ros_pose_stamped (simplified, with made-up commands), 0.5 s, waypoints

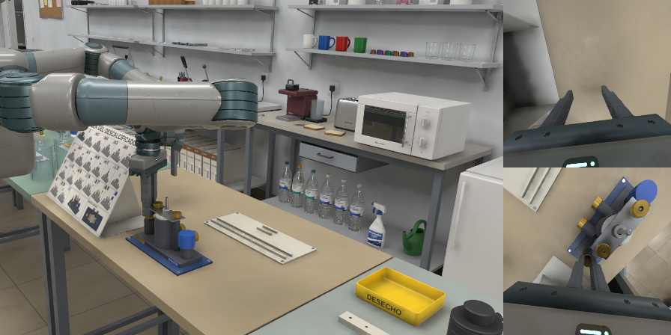R 389 -189 88, 0 0 -100, -86 -51 0, 15. L 580 40 102, 0 0 -100, 100 0 0, 70. Base. Camera -245 -1275 590, 66 70 -28, 74 -67 5
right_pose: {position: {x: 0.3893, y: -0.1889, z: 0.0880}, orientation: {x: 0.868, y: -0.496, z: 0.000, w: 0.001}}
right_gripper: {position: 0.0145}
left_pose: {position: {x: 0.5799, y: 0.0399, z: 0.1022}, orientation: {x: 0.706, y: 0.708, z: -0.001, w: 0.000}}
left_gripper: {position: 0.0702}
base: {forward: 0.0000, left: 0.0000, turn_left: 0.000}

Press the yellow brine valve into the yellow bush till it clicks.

right_pose: {position: {x: 0.3892, y: -0.1892, z: 0.0728}, orientation: {x: 0.868, y: -0.496, z: 0.000, w: 0.000}}
right_gripper: {position: 0.0079}
left_pose: {position: {x: 0.5798, y: 0.0400, z: 0.1023}, orientation: {x: 0.706, y: 0.708, z: -0.001, w: 0.000}}
base: {forward: 0.0000, left: -0.0001, turn_left: 0.000}
